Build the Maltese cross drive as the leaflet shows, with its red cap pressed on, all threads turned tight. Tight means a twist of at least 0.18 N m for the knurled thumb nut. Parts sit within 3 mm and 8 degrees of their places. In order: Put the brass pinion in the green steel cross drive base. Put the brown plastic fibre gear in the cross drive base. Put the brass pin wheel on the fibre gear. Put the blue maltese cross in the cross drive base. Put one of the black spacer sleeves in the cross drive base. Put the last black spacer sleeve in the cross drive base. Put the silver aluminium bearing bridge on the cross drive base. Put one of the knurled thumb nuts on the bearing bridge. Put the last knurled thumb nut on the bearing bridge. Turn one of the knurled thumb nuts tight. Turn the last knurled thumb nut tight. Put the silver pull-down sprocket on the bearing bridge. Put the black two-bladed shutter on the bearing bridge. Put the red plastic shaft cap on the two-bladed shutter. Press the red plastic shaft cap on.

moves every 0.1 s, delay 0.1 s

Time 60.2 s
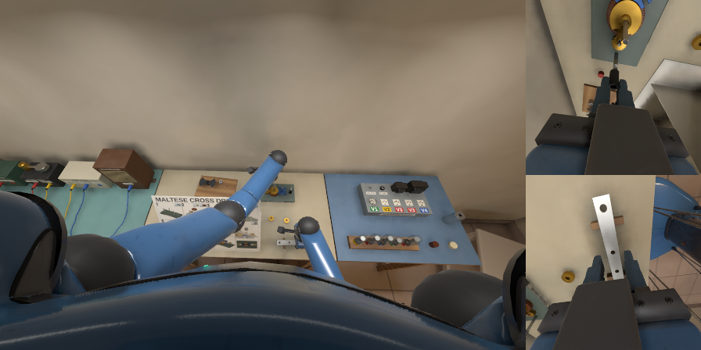C559 R540728297500600500500500400035e560652222 L497714363469595501497500400014e475637296

L500506500
L500504500
hold
hold
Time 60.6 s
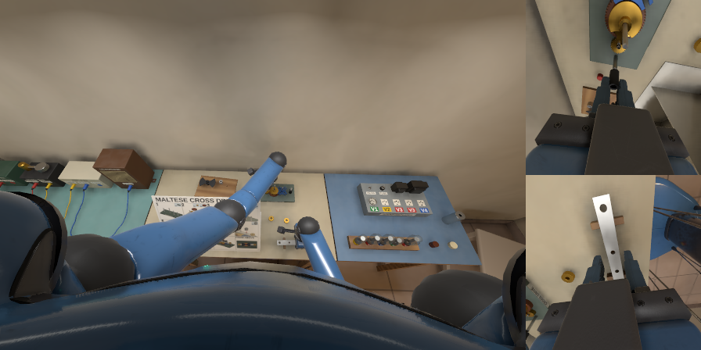C559 R540728297500600500500500400035e560652222 L497717363469595501497500400014e475637297

hold
R498507500 L500506500
R498513500 L500514500
R499513500 L500519500
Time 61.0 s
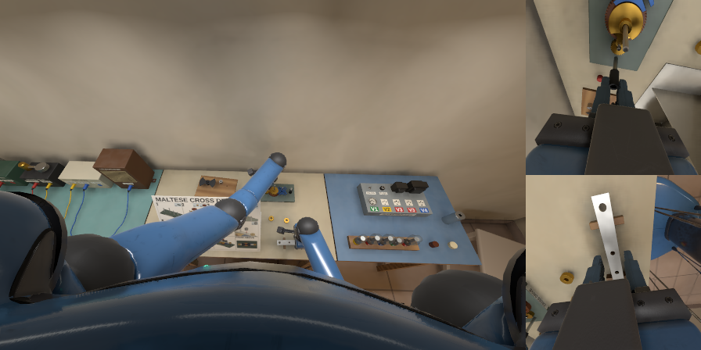C559 R539730297500600500500500400035e560652223 L497719363469595501497500400014e476636298

R500511500500500500465 L500520500
R500506500 L500516500
R499502500 L500511500500500500511
R499500500
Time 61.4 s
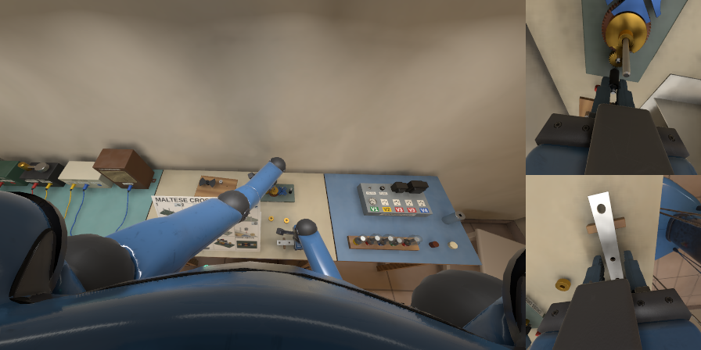C559 R539734297500600500500500400035e560652224 L497726363469595501497500400014e478632302

L500501500
hold
L500499500
L500490500
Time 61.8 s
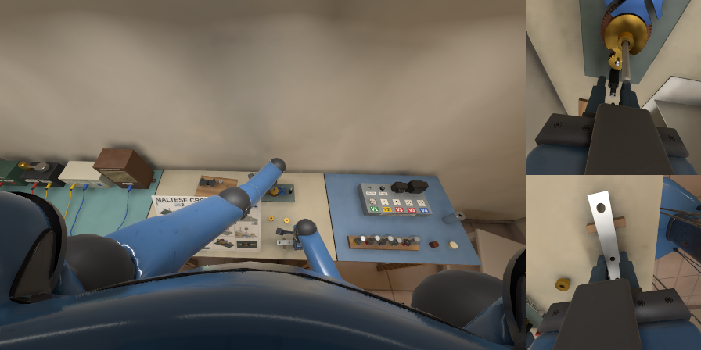C559 R539734297500600500500500400022e560652224 L497727363469595501497500400025e480630304

R500498500 L500479500500501499500
R500492500500497500500 L497471500500502497500
R499484500500493500500 L492468500500502494513
R498482504500487500500 L480471500500504490500
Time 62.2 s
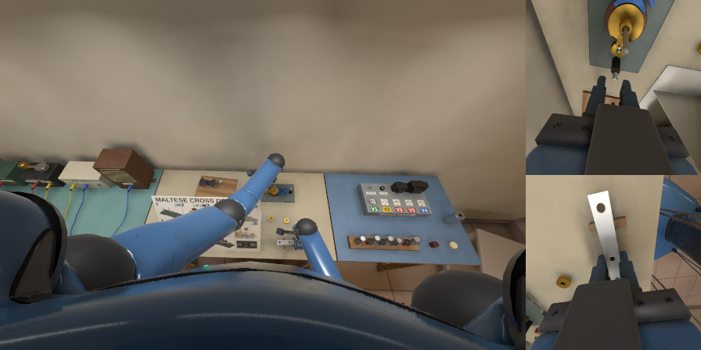C559 R539732297500600500504500400022e560652223 L496717363472596502495500400025e475637297

R497483507500483500500 L468477502499505487500
R496484511500482500500 L462480503499506487500
R496486513500481500500 L462481504500506487500
R495487514500481500500 L471485504500504490500
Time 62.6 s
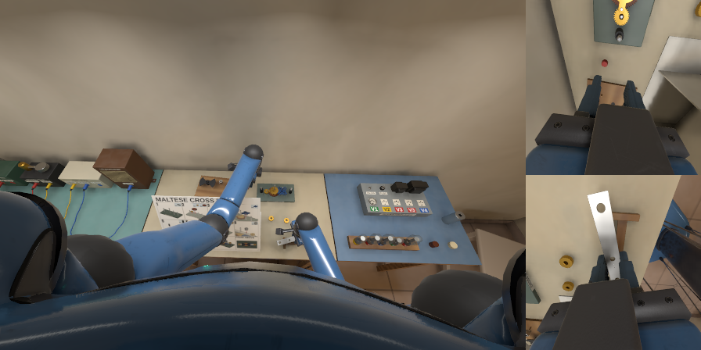C559 R538725301500600500529500404022e560653225 L483707364491600503488502401038e462645289

R495488514500481500500 L481488503500502493500
R496489515500481500500 L490493501
R496490515500482500500 L497498500500501499500
R495490516500482500500
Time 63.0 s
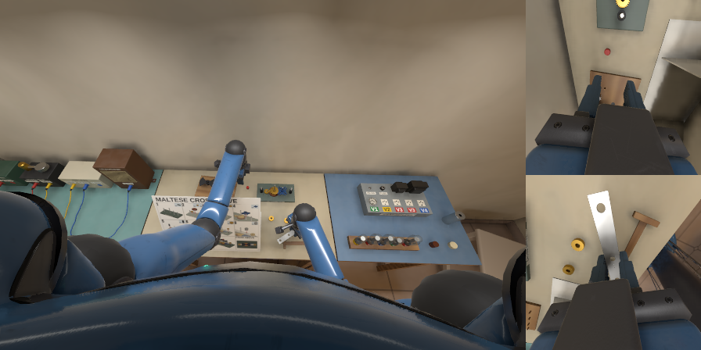C559 R536720308500600500555500417022e558653230 L475703365500600503485503401038e456647286

R494491516500482500500
R494491516500482500500
R495491516500481500500
R495492515500481500500
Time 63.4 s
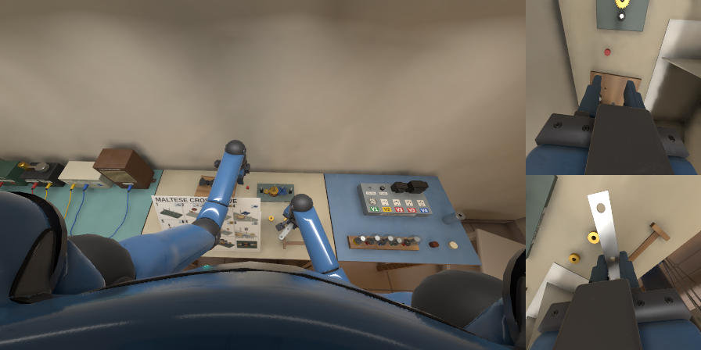C559 R533716315500600500576500435022e556654237 L475703365501600503484503401038e456647286

R495493514500482500500
R495494514500482500500
R495494514500481500500
R495494514500481500500
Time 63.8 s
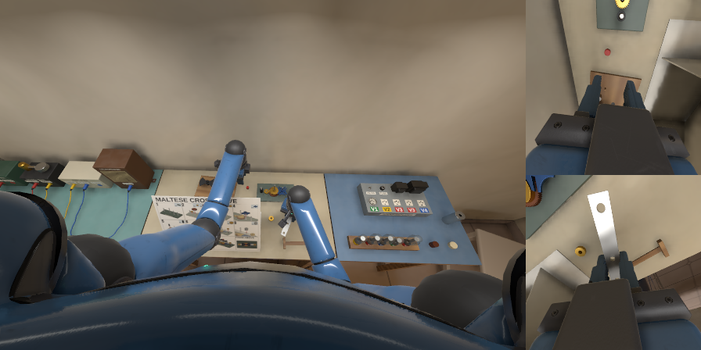C559 R531713321500600500592500460022e554654244 L475703365500600503484503401038e456647286

R496495514500482500500
R496495514501482500500
R495495514501481500500
R495496513500481500500
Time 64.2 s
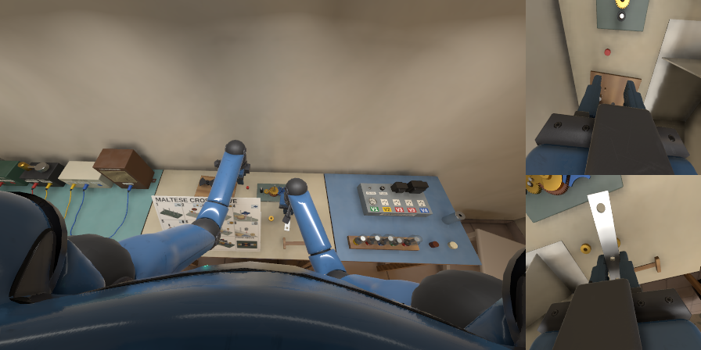C559 R529711328500600500599500488022e552654250 L476703365500600503484503401038e456647286

R496496513500482500500
R496496513500482500500
R495495514500481500500
R495496514500481500500
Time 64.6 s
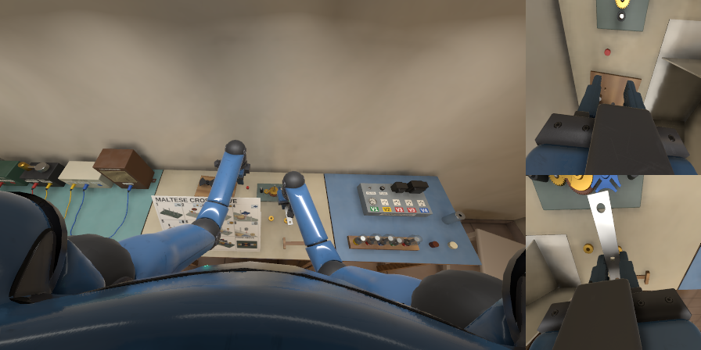C559 R527709334500600500599500516022e550653256 L475703365500600503484503401038e456647286

R495496514500482500500
R495496514500482500500
R495496514500481500500
R495497514501481500500
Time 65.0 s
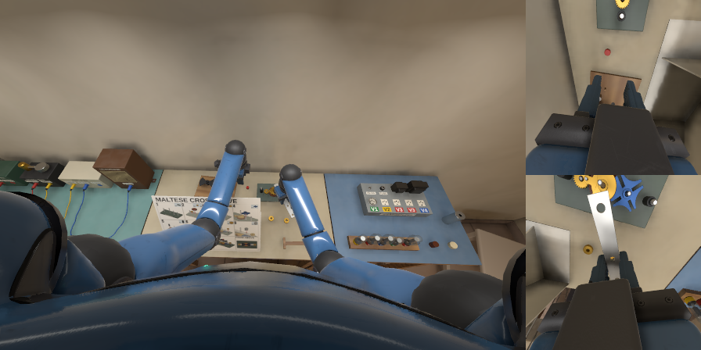C559 R525708340500600500590500544022e548651263 L475703365500600503484503401038e456647286

R495498514501482500500
R495498515500482500500
R495498516500482500500
R495498516500481500500
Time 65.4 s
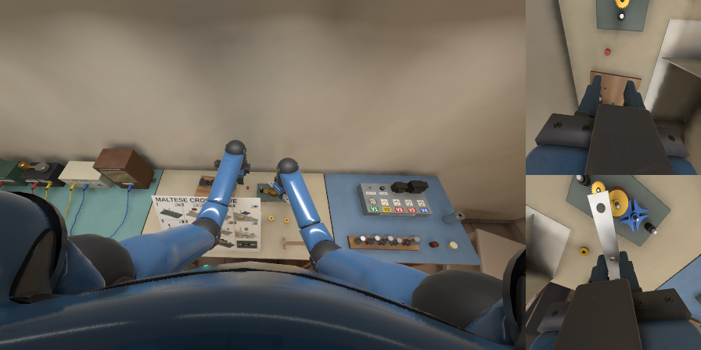C559 R523707347500600500574500568022e546649269 L475703365500600503484503401038e456647286

R495499516500481500500
R495500516500482500500
R495501515501482500500
R495502514501481500500
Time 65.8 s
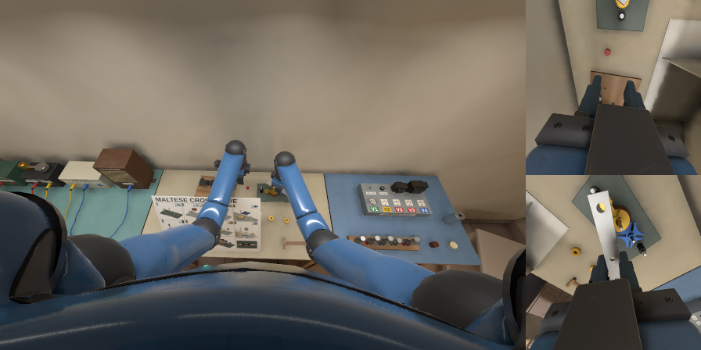C559 R521707354500600500551500586022e544646277 L475703365500600503484503401038e456647286

R495503514500481500500
R495504513500482500500
R496506511500482500500
R497508509501483500500
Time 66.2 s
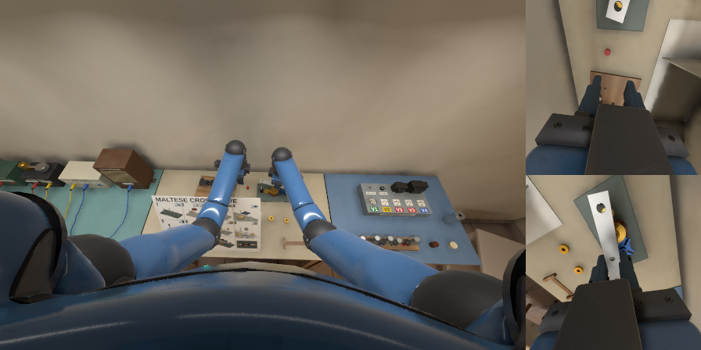C559 R518709360500600500525500597022e542643283 L475703365500600503484503401038e456647286

R498510506501485500500
R499508503500489500500
R500505501500494500500
hold
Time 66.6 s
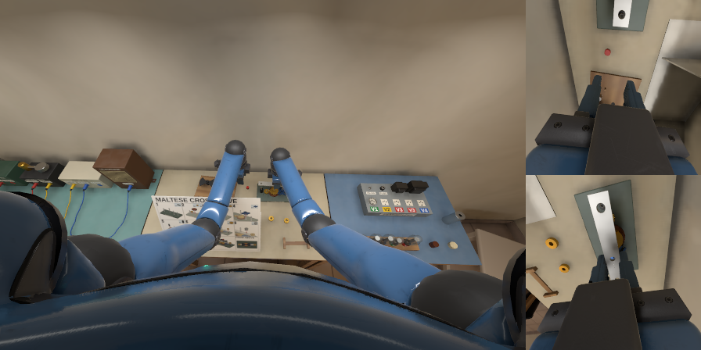C559 R518713362500600500505500600022e541641287 L475703365500600503484503401038e456647286

R500500500500499500500
hold
hold
hold
R500501499
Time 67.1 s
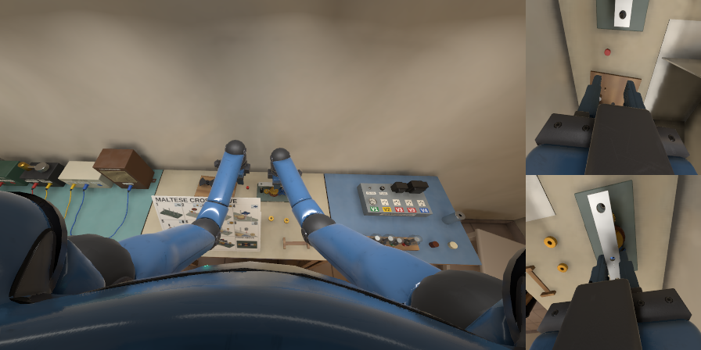C559 R518713362500600500503500600022e541641287 L475703365500600503484503401038e456647286

R500503499
R500505499
R499506500
R499505500
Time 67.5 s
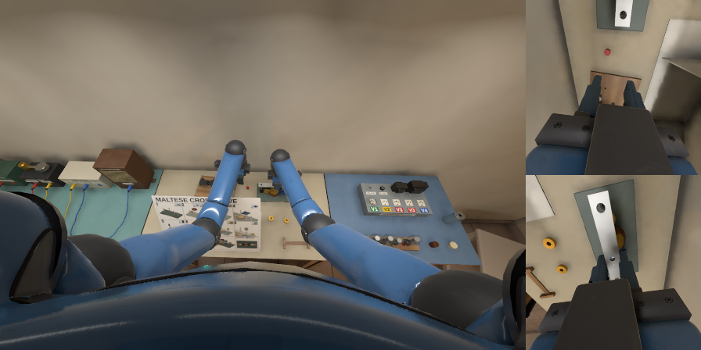C559 R518715362500600500503500600022e541640287 L475703365500600503484503401038e456647286

R500503500
hold
hold
hold
R500507499
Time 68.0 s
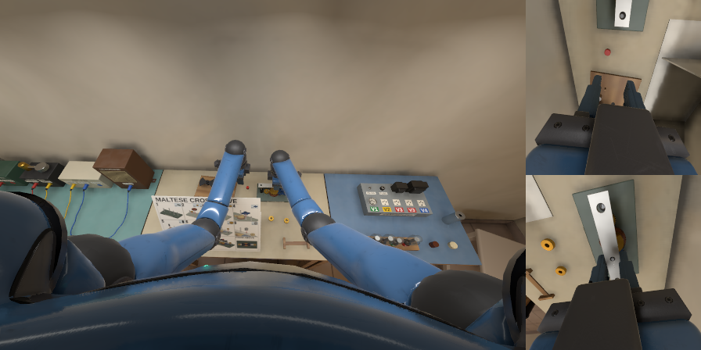C559 R518716362500600500503500600022e541640287 L475703365500600503484503401038e456647286

R500514499
R500515500
R500513500
R500507500
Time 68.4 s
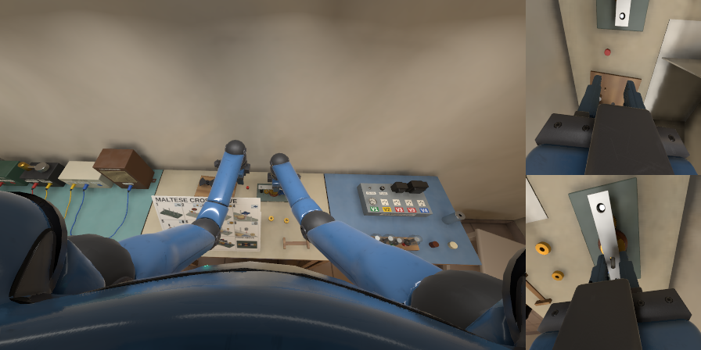C559 R518722362500600500503500600022e540639289 L475703365500600503484503401038e456647286

hold
hold
R500505499
R500511500500500500511
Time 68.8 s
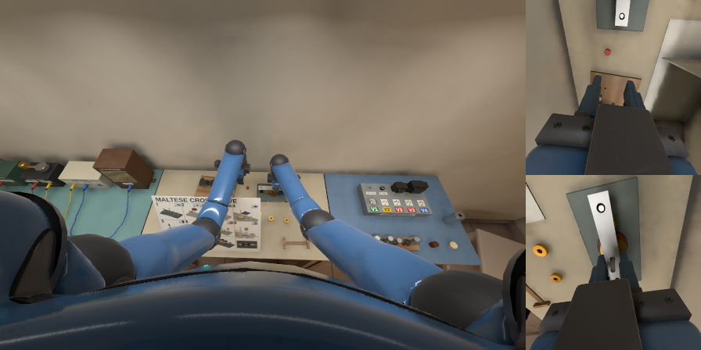C559 R518723362500600500503500600022e540639290 L475703365500600503484503401038e456647286

R500508500
R500503499
hold
R500498500
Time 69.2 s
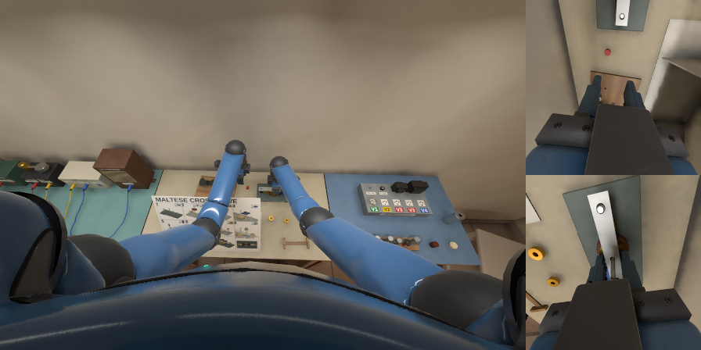C559 R518726362500600500503500600033e539638291 L476703365500600503484503401038e456647286

R500487500
R500475500
R500467499500501500500
R502464498500503500507 L501500499
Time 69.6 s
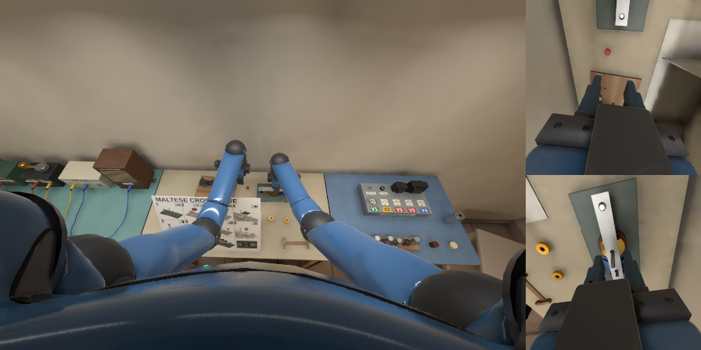C559 R518719362500600500504500600033e540639289 L475703365500600503484503401038e456647286

R512473492500507500500 L509502493500501502500
R524486486500512500500 L519505486500502504500
R535500479500514500500 L528507478499503505500
R541510475500513500500 L535509472499504506500
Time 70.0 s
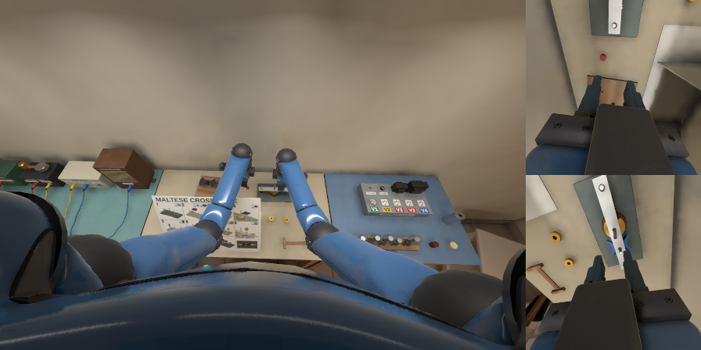C559 R525709358500600501517499599035e544644281 L481705361497600503482502402038e458647284

R543514474499512500500 L537510470499505507500
R543513475499511499500 L537511469498505508500
R542511475500510499500 L536513469498505507500
R541510476500509500500 L535514470498505506500
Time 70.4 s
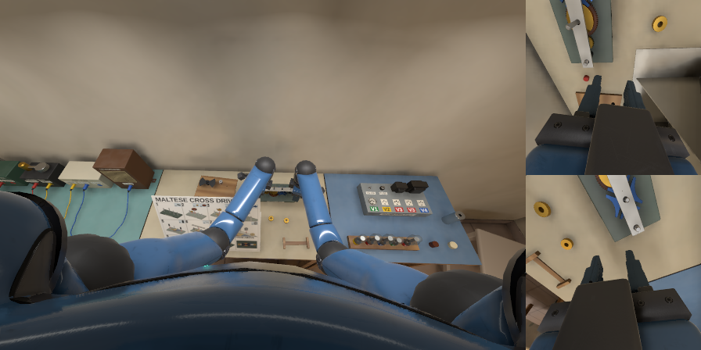C559 R543715347500600500534500594040e551650269 L497709348485599501475497403038e463648279

R533507480500507500500 L529518467497505505500
R523504486500505500500 L523523464498505503500
R512502493 L514529467501502500500
L506532473503500497500
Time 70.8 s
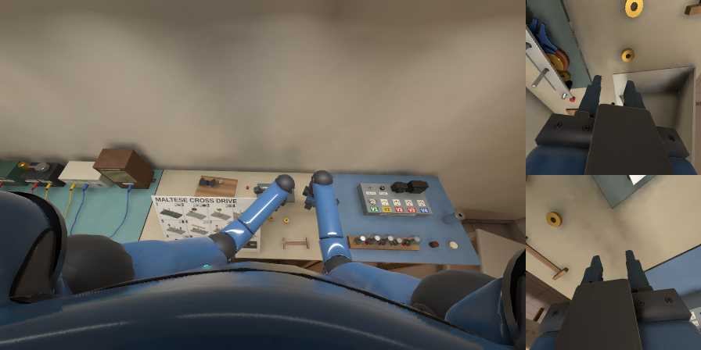C559 R556718339500600500543500590040e555652259 L509719333479598500468494405038e468648275

L501525484503498496500
L500516494503497497500
L501508499502498498500
hold
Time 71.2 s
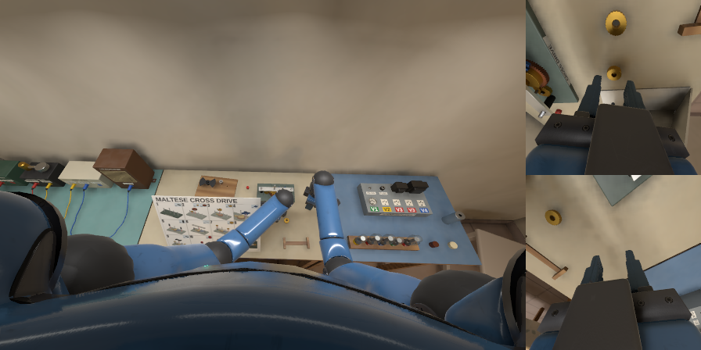C559 R557718339500600500543500590040e556652259 L510728327483598504471499404038e466650270

hold
hold
hold
hold
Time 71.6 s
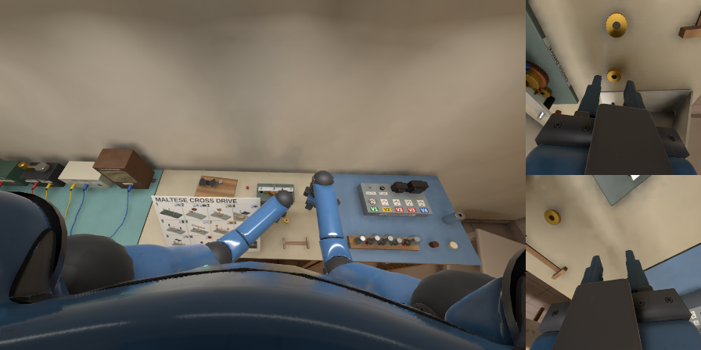C559 R557718339500600500543500590040e555652259 L510729327483598505471499404038e465651269

R500500500 L499500500
L499500500
hold
hold
L500507500
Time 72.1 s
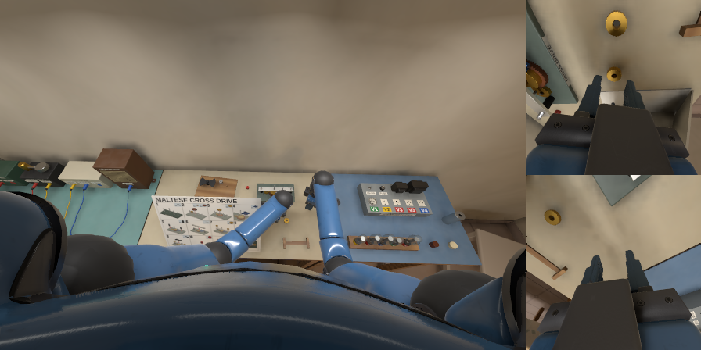C559 R557718339500600500543500590040e555652259 L510729327483598505471499404038e465651269

L500515500501500500500
L500515500
L500512499
L500507499
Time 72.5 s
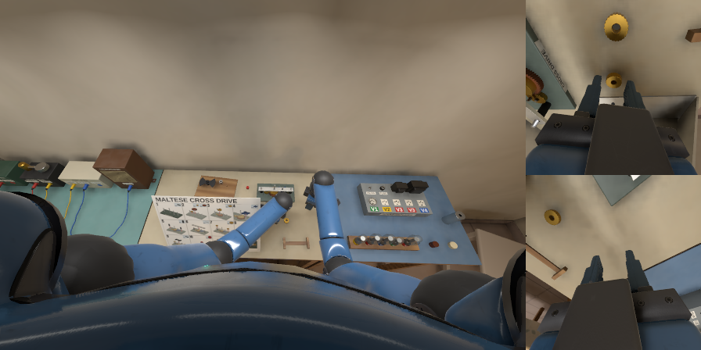C559 R557718339500600500543500590040e555652259 L510734327483598505471500404038e466650270

hold
hold
L500500500500500500461
hold
hold
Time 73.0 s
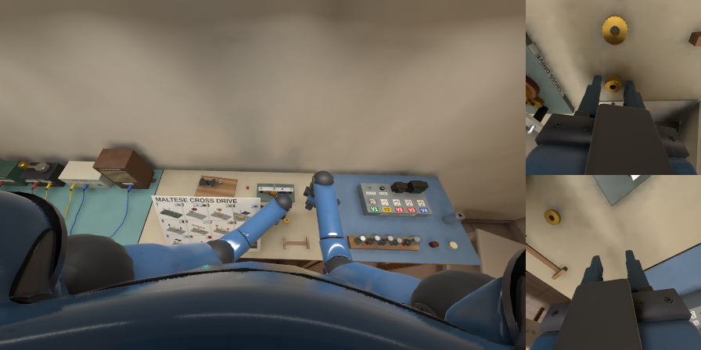C559 R557718339500600500543500590040e555652259 L510736327483598505471500404038e467650271

hold
L500499500
hold
hold
hold
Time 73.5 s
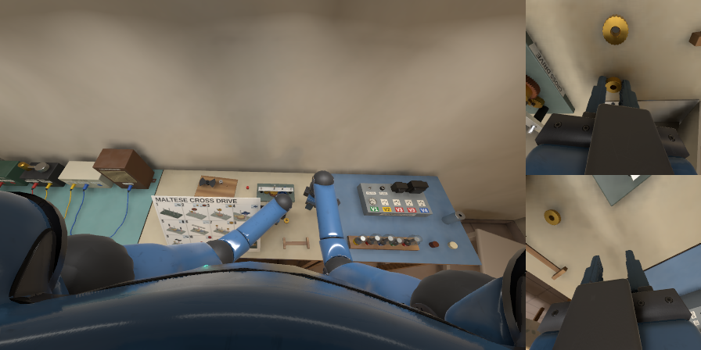C559 R557718339500600500543500590040e555652259 L510735327483598505471500404024e467650271

L500488502499499501500
L502475505498498501500
L506466515498495502500
L509463525499492502500
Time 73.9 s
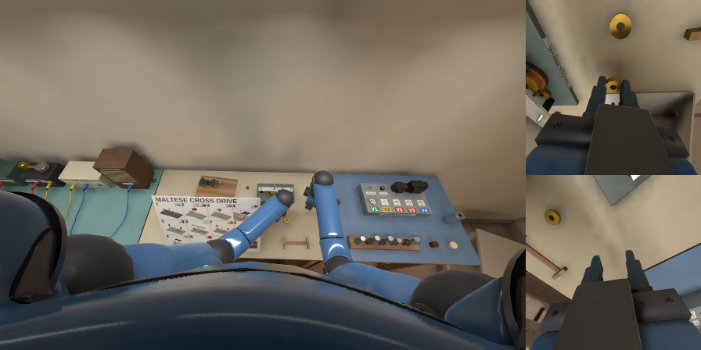C559 R557718339500600500543500590040e555652259 L510728328482598503474498404024e467650271

L509463533500489501500
R499501499500501500500 L505466535500486500500
R490504494500504500500 L496472531500484500500
R478507487500508499500 L486479524501483499500
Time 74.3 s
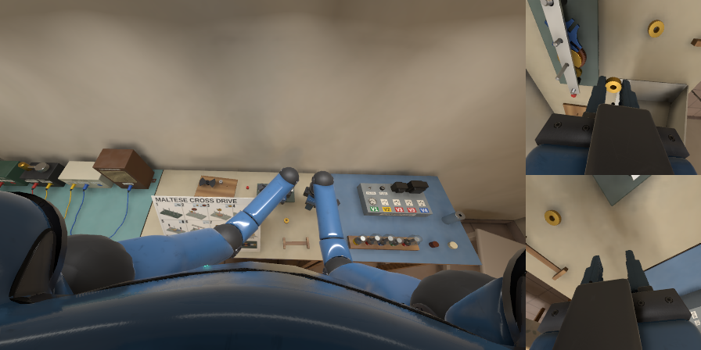C559 R556718338500600500545500590040e555652259 L513713343481598499492498400024e473645281

R466509480500512499500 L478488518502482498500
R458510476500514500500 L475495515502482498500
R456512475500515501500 L477501517501483499500
R459514477500515501500 L482505521501483500500
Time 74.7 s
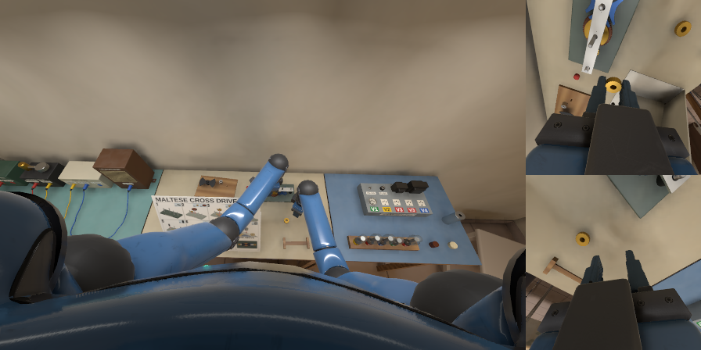C559 R541723330501600500560499580040e554653253 L504709351484599496519499402024e471644286

R472516485500513501500 L486511524500483501500
R486516493500509501500 L489515525500484501500
R495510498 L493517517501488501500
R498503500500501501500 L497516508501492500500
